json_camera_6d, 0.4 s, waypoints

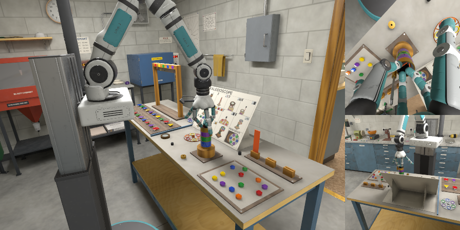R 150 43 993, 8 93 36, 90 -22 38, 13, tips 0 -14 147, 107 -35 135, 9 12 147, -9 12 146, -103 -33 137. Base. Camera 535, -6 -95 -32
{"arm": {"position": [0.150, 0.043, 0.993], "rotation": [-0.430, -0.298, 0.852, 0.899, -0.222, 0.377], "gripper": 0.013, "thumb": [0.000, -0.014, 0.147], "index": [0.107, -0.035, 0.135], "middle": [0.009, 0.012, 0.147], "ring": [-0.009, 0.012, 0.146], "little": [-0.103, -0.033, 0.137]}, "base": [0.000, 0.000, 0.000]}

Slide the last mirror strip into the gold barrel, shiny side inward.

{"arm": {"position": [0.149, 0.036, 0.991], "rotation": [-0.430, -0.298, 0.852, 0.899, -0.221, 0.377], "gripper": 0.012, "thumb": [0.000, -0.014, 0.147], "index": [0.113, -0.036, 0.129], "middle": [0.008, 0.012, 0.147], "ring": [-0.008, 0.011, 0.146], "little": [-0.112, -0.036, 0.130]}, "base": [0.000, 0.000, 0.000]}
